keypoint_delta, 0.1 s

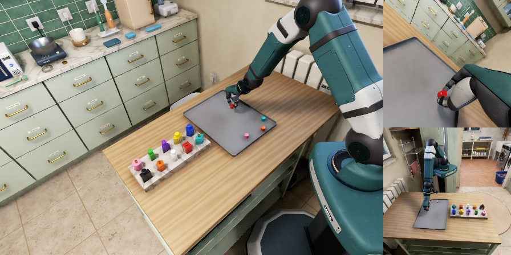R 133 728 845, 4 100 2, -50 0 87, 7, tips 15 30 124, 16 59 125, 6 44 68. Base. Camera 1550, -6 72 70, 100 9 0

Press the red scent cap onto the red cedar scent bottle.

R469470465497499506501499493t501511497i502489496m500500497 B500500500
